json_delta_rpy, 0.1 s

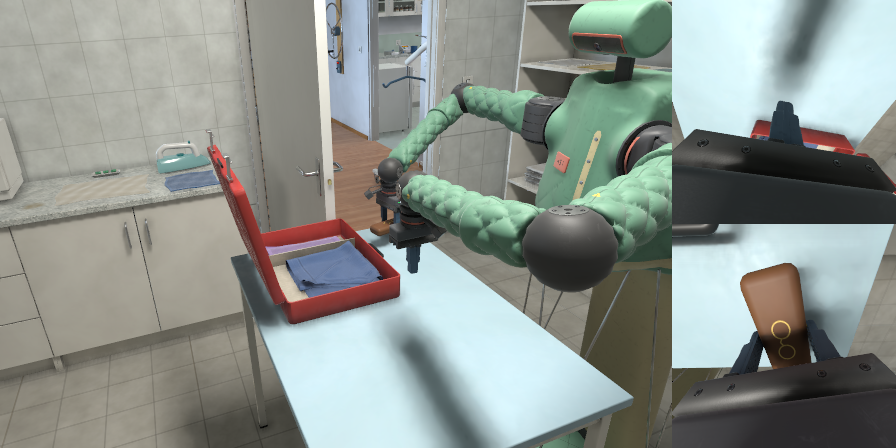R 470 -527 68, 0 0 -100, 36 -93 0, 59. L 583 23 203, 0 0 -100, 99 17 0, 0. Base. Camera 957 1034 808, -16 -90 -41, -98 20 -4

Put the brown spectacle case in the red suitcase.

{"right": {"position": {"x": 8.0, "y": 0.3, "z": 10.0}, "rotation": {"roll": 0.1, "pitch": -0.2, "yaw": -0.4}, "grip": 0.49}}
